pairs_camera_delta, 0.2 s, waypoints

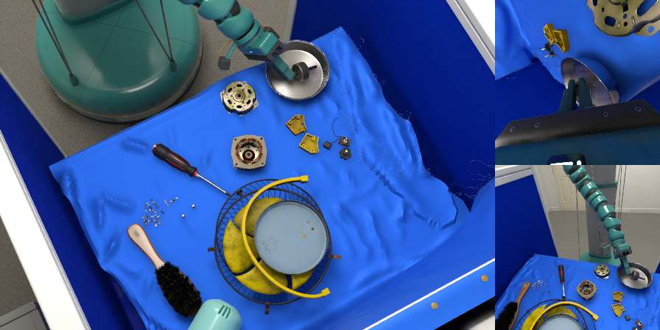R 91 -209 1708, 65 59 47, -47 -17 87, 7. Camera 1638, 2 -27 -96

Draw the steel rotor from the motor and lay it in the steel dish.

position x=+0 y=+0 z=+1 rotation rx=+0.0 ry=-0.2 rz=+0.0 grip=+13
